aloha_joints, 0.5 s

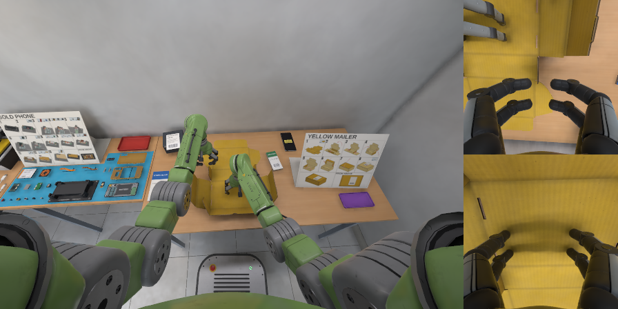R joints -23 2 26 61 146 107 75, 470 -35 17, 1 0 -100, -5 100 0, 95, tips 19 -57 147, 18 54 146, -18 53 146, -18 -57 146. L joints -6 21 28 47 47 -125 -37, 573 129 115, -8 -5 -100, -5 100 -5, 26, tips 18 21 130, 18 -21 130, -18 -21 131, -18 21 130. Torso joints 802. Base. Head 0 55. Camera 99 0 859, 57 0 -82, 0 -100 0
[-0.107, 0.360, 0.497, 0.819, 0.820, -2.174, -0.645, 0.21, 0.018, 0.021, 0.130, 0.018, -0.021, 0.130, -0.018, -0.021, 0.131, -0.018, 0.021, 0.130, -0.394, 0.040, 0.450, 1.060, 2.547, 1.870, 1.317, 0.75, 0.019, -0.057, 0.147, 0.018, 0.054, 0.146, -0.018, 0.053, 0.146, -0.018, -0.057, 0.146, 0.802, 0.000, 0.000, 0.000, -0.001, 0.960]

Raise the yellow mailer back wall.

[-0.109, 0.372, 0.477, 0.817, 0.799, -2.140, -0.665, 0.21, 0.018, 0.021, 0.130, 0.018, -0.020, 0.130, -0.018, -0.021, 0.131, -0.018, 0.020, 0.131, -0.390, 0.056, 0.418, 1.034, 2.569, 1.824, 1.335, 0.57, 0.019, -0.049, 0.147, 0.018, 0.047, 0.147, -0.018, 0.046, 0.148, -0.018, -0.046, 0.147, 0.801, 0.000, 0.000, 0.000, 0.000, 0.960]
